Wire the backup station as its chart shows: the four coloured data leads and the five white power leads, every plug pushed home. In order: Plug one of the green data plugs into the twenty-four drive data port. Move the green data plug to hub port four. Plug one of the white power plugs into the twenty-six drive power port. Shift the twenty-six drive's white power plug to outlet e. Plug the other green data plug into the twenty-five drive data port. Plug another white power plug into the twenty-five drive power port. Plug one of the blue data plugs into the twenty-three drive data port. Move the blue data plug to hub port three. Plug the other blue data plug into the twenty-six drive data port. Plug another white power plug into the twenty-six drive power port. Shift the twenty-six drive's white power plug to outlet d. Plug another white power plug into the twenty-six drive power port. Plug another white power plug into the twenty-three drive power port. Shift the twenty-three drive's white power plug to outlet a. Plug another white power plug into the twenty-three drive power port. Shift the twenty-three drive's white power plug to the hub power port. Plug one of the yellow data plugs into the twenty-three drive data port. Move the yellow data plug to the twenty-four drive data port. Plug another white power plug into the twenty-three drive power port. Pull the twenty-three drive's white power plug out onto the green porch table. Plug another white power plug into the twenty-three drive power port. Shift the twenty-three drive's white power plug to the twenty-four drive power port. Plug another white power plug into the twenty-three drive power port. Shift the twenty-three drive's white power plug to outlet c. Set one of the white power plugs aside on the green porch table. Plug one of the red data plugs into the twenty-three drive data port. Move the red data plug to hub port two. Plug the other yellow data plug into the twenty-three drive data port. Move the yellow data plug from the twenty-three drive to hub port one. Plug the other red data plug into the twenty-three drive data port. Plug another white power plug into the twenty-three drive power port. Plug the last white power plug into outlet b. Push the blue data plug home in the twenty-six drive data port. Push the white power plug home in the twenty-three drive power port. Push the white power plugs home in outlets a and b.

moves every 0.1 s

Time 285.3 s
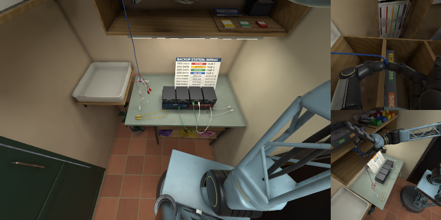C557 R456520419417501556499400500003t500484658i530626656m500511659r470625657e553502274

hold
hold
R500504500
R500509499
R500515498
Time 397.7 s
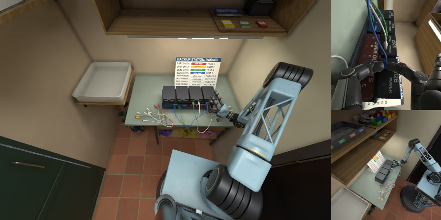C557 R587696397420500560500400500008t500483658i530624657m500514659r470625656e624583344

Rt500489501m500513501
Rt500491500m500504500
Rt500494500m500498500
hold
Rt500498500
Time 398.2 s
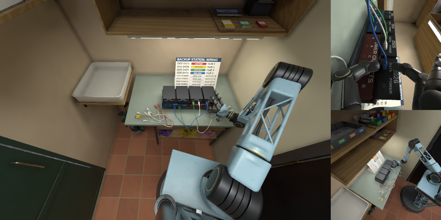C557 R587696397420500560500400500027t500472658i530625657m500523660r470625656e624583344

R501500498t500499500
R502500496t500501500
R504500492
R506500487t500502501
R507500481t500502501e504499497
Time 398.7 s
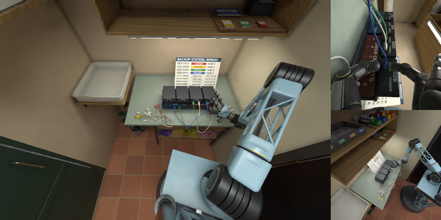C557 R588696395420500560500400500026t500473658i530625657m500522660r470625656e625583343

R509500476t500502501
R510500474t500502500
R510500475
R506496478
R498488480
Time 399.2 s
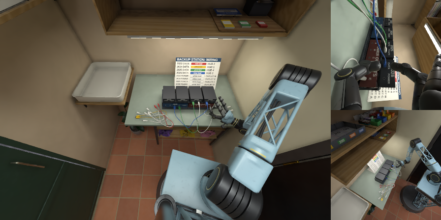C557 R592696382420500561500400500023t500475658i530625657m500522660r470625657e628582340

R494479483
R495473489
R497473494
R499478497
R500486499
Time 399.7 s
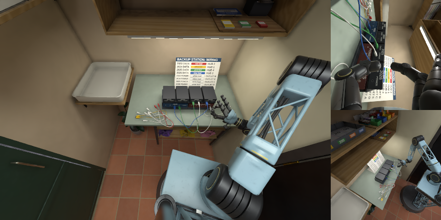C557 R590684376420501561499400500023t500475658i530625657m500522660r470625657e626570336

R500494500
hold
hold
hold
R500489500499500499500t500499499m500502500
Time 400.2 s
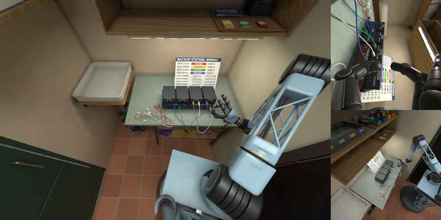C557 R590682376420500560500400500023t500475658i530625657m500522660r470625657e626569335

R500478500498501498500e485473494
R500470499495504493500t500499500e466457495
R499470499492506488500e447448497
R500469499491507486500e438445495
R502471499491507486500e438450491
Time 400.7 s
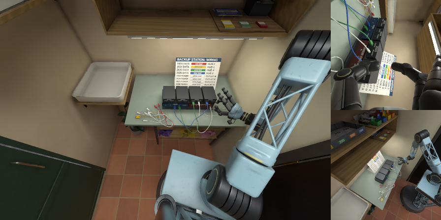C557 R591668376427520566484402512026t500474658i530625657m500524660r470625657e607548333

R505472499491507487500e441454485
R508473500490507487500e447455475
R518474501488508485500
R529476501486510483500
R540482502484510482500
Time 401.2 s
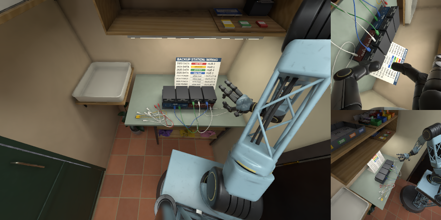C557 R600656376446550568464414536026t500474658i530625657m500524660r470625657e581524318

R547489504481510481500
R554498506479509480500
R557506508478507480500
R548522511478503481500
R534539515478499483500e480527544
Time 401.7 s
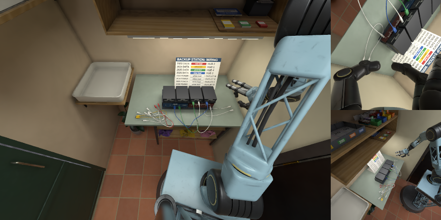C557 R626660379474584547446447565026t500474658i530625657m500524660r470625657e570519314

R525547518479496485500
R524544521481493487500
R527539523483491488500
R528538523484488488500
R526539524485486489500
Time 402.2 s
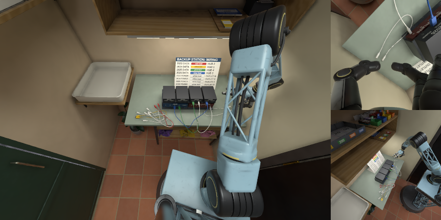C557 R640681389489598516428481567026t500474658i530625657m500524660r470625657e564540340

R524541522486486489500
R522545518488486490500
R515545512492489492500
R508543506
R503536501
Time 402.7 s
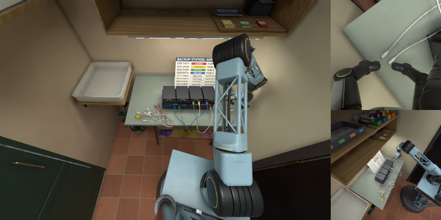C557 R648702396500600500416500555026t500474658i530625657m500524660r470625657e564564357

R500530499
R499520500
hold
hold
R500500499
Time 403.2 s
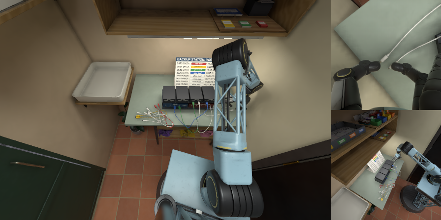C557 R648709396500600500416500555026t500474658i530625657m500524660r470625657e565569359

hold
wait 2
R500501500
R501503501
R501505501
R501506501
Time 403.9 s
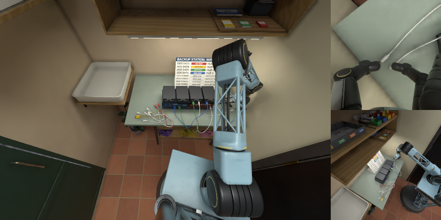C557 R648710396500600500416500555026t500474658i530625657m500524660r470625657e566570359

R501506500
R501506500
R501506500
R501506500e504502501
R501506500e505502501
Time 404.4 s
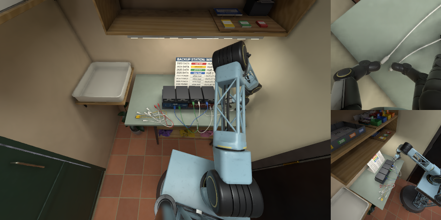C557 R649713396500600500416500555026t500474658i530625657m500524660r470625657e567572360

R501506500
R500506501
R500506501
R501506501
R501505500
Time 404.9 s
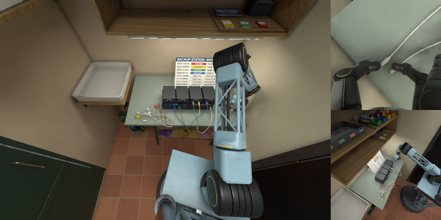C557 R649716397500600500416500555026t500474658i530625657m500524660r470625657e568574361

R501505501
R500505500
R500505500
R500504500
R500504500
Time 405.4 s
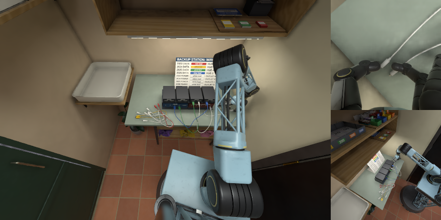C557 R649719397500600500416500555026t500474658i530625657m500524660r470625657e569576362

R500505500
R500505500
R500505500
R500505500
R500505499
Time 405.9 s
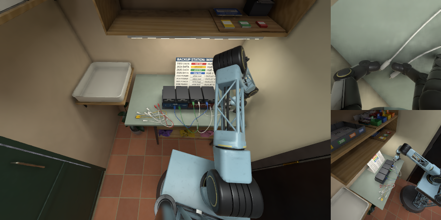C557 R649722397500600500416500555026t500475658i530625657m500524660r470625657e569578363

R500500500
hold
hold
hold
hold
